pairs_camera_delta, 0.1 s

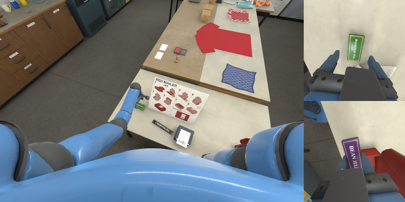R 579 347 695, -5 53 85, 40 -77 51, 41. L -115 17 968, 0 50 87, 50 -75 43, 90. Base. Head 0 60. Camera 1719, 0 -50 -87

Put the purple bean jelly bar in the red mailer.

R: position x=+45 y=+27 z=-6 rotation rx=+1.0 ry=+1.3 rz=-0.7 grip=-10 | base forward=+0 left=+0 turn_left=+0.0
